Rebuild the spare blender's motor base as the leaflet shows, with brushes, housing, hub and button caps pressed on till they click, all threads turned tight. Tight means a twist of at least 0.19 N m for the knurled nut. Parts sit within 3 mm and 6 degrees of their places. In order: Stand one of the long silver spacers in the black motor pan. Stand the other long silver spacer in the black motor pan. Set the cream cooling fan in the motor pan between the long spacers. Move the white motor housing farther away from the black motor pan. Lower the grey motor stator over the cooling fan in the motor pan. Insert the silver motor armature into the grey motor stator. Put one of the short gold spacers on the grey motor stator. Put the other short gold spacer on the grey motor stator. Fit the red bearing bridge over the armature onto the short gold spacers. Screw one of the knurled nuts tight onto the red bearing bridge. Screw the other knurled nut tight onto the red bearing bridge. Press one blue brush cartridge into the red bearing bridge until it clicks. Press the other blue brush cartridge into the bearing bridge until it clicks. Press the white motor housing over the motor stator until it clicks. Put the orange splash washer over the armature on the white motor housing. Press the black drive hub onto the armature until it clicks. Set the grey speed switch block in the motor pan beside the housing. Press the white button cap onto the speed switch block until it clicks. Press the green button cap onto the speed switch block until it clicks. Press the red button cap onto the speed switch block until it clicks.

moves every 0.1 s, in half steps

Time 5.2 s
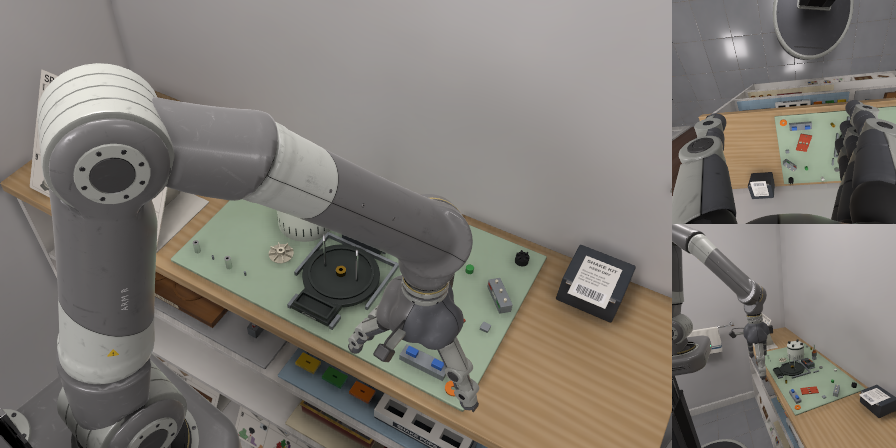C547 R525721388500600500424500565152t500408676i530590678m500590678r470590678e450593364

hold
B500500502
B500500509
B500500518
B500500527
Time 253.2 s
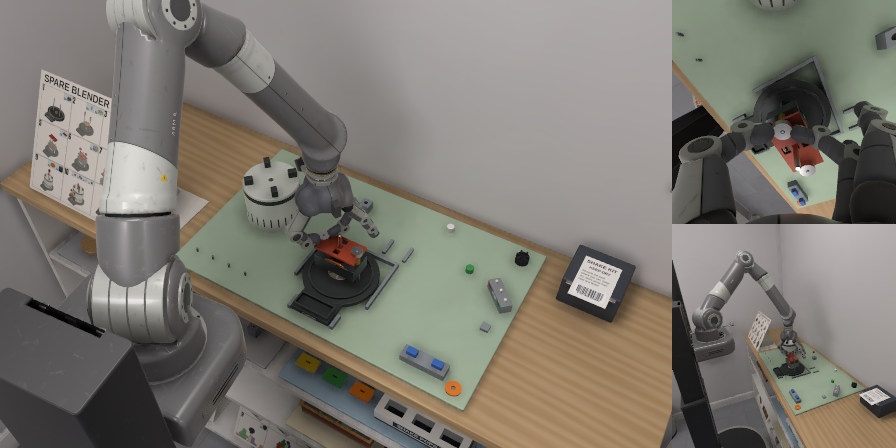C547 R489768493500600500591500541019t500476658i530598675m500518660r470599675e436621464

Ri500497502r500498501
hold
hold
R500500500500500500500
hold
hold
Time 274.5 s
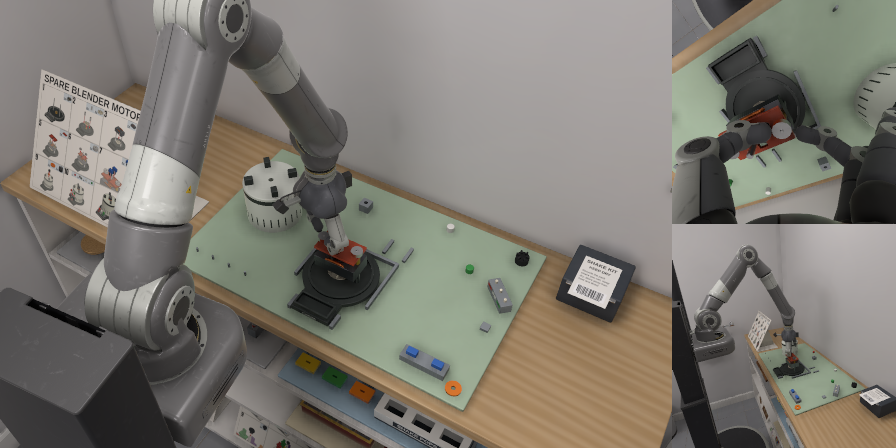C547 R489768494500600500453500588029t500472658i530624657m500525660r470619662e455615453

hold
Rr500503497
Rr500507494
hold
Rt500504500m500496500
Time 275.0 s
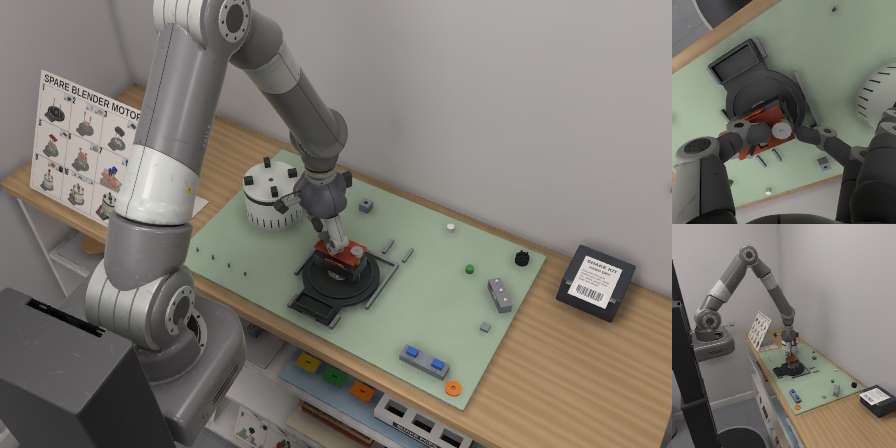C547 R489768494500600500453500588029t500472658i530624657m500524660r470623659e455615453

Rt500505500
Rt500505500m500496500
Rt500499500m500496500
Rm500496501
Rm500496501
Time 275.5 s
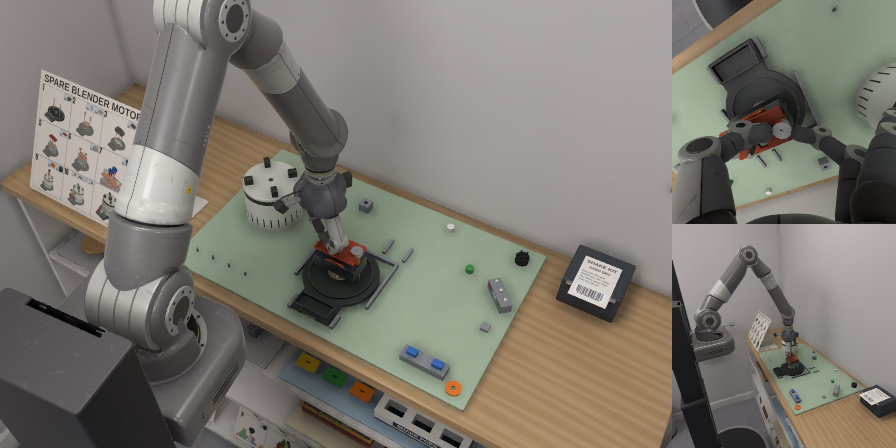C547 R489768494500600500453500588022t500474658i530624657m500518660r470625657e455615453

Rm500495500
Rt500503499m500498498
Rt500507498i500497503m500494496r500497503
Rt500510496i500493506m500489493r500493506
R500500500500506500500i500491508m500488494r500491508e491502503
R500500500500546500500t500509497i500492506m500487494r500492506e479504512
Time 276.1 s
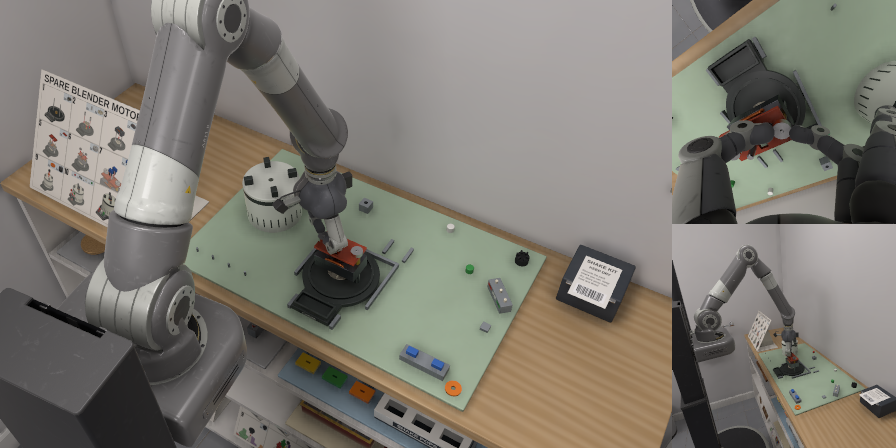C547 R489768494500600500455500589018t500476657i530619662m500517659r470619662e454616454

R502500499500588500500i500491506r500492506
R502500499500606500500i500494504r500493505
R502500499500608500500i500498501
R502500499500608500500
R502500499500608500500e454514525
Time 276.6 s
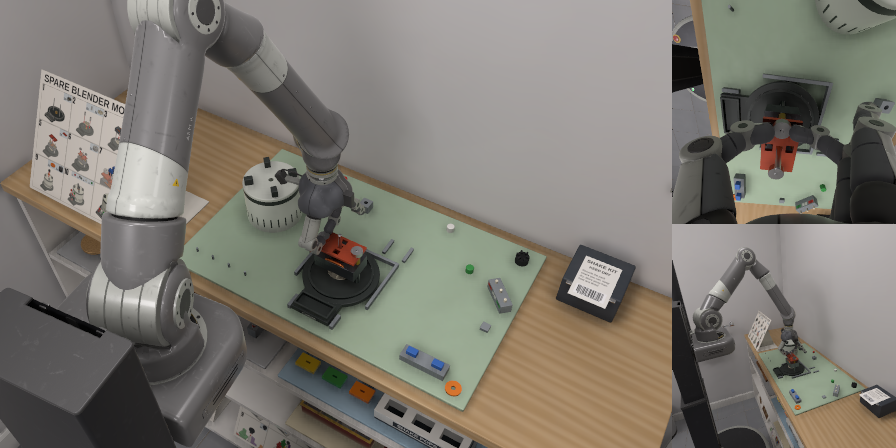C547 R489768493500600500556500583017t500476658i530603673m500517660r470606671e445618459

R499500498500608500500
R499500498499600498500t500508496i500505497r500502499
R500500500499562498500
R501502502500520500500
R501502502500502500500
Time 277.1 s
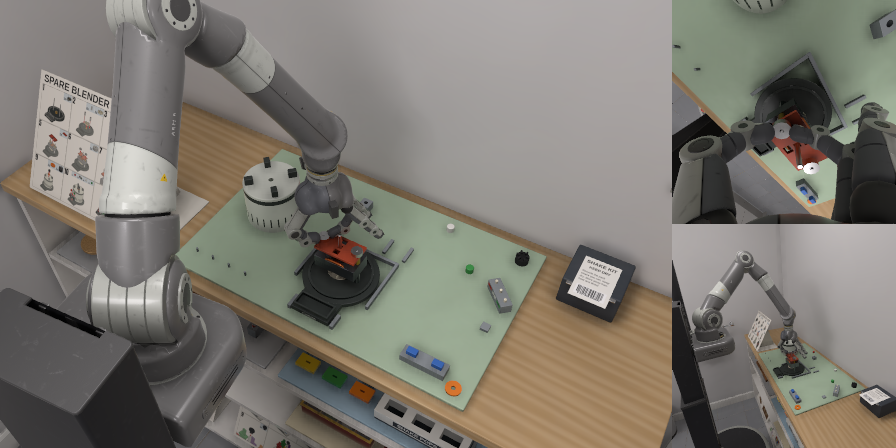C547 R489768493500600500593500537017t500476658i530607671m500516660r470608671e437621464

hold
hold
R500500500500544500500t500506497m500490495
R500500500500582500500t500502499m500496498
R501500502500554500500t500499500m500501500
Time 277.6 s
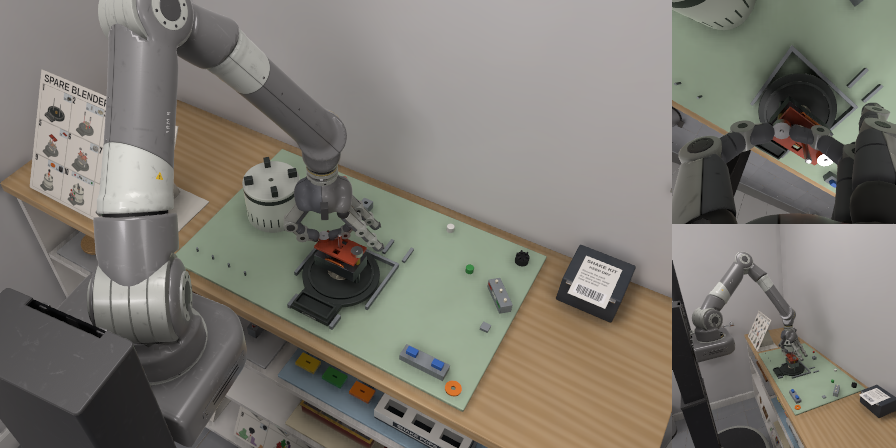C547 R489768493500600500600500501018t500476658i530608671m500517660r470608670e433623466

R501500502500502500500t500498500m500502500
R501502502500450500500t500497500m500503500
R501502502500410500500t500495500m500504500
R500500500500394500500t500495501i500508494m500507500r500508494e539482479
R500498500500394500500t500496501i500507495r500512491
